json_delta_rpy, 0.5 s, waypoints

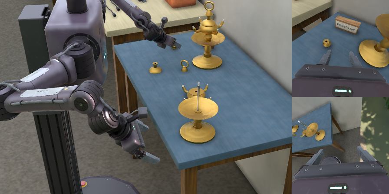R 294 -492 1065, 57 37 -73, 24 -93 -28, 110. L 436 571 866, 55 57 -61, 72 -70 -1, 58. Base. Camera 307 -1537 1910, -1 84 -54, 100 -1 -4

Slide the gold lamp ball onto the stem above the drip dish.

{"right": {"position": {"x": 0.2, "y": 0.3, "z": 0.0}}, "left": {"position": {"x": -6.4, "y": 83.7, "z": -23.1}, "rotation": {"roll": -0.5, "pitch": 0.5, "yaw": 11.4}}, "base": {"forward": -0.1, "left": 0.1, "turn_left": 0.0}}
